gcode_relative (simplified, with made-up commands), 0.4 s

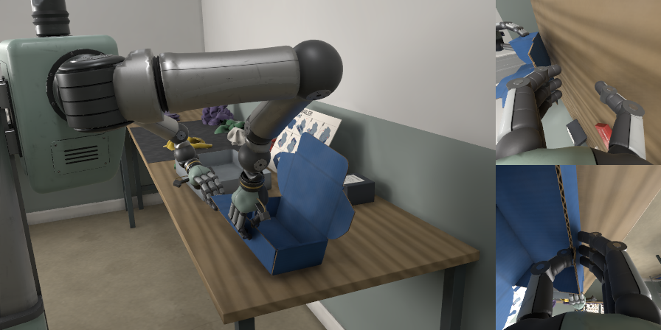R 458 5 917, 7 34 -94, -100 6 -5, 0, tips 0 -8 144, 23 7 146, 0 7 146, -23 6 146. L 520 336 880, 6 -85 -52, 18 52 -83, 52, tips 0 36 145, 23 -34 147, 0 -34 147, -23 -34 147. Base. Camera -84 -971 1425, 47 83 -29, 86 -50 -5

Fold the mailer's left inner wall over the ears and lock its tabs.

T1 G91 G1 X0.3 Y-0.6 Z0.1 A0.0 B0.0 C0.0 S0.1
T2 G91 G1 X17.7 Y-62.9 Z-12.8 A6.1 B-0.1 C0.4 S52.8
